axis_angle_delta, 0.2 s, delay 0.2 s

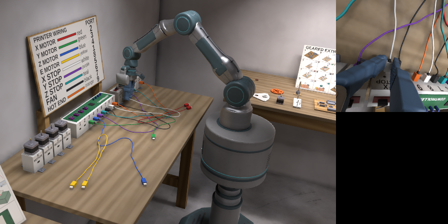R 641 -50 883, 0 20 -98, -1 98 20, 15. Base. Camera -139 1629 1701, 27 -86 -43, -94 -34 7

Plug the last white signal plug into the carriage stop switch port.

position: 0.7 0.0 -0.1; gripper: 0.7
base: 0.0 0.0 0.0
